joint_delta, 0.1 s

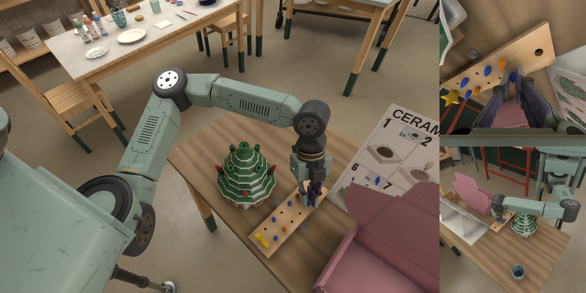R joints -20 105 87 108 59 76 -128, 545 -330 46, -26 -23 -94, 67 -74 0, 11. Torso joints 562. Base. Camera 217 -320 650, 49 40 -78, 51 -85 -11

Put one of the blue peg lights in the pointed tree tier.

R498509479492485519499497 B500500500
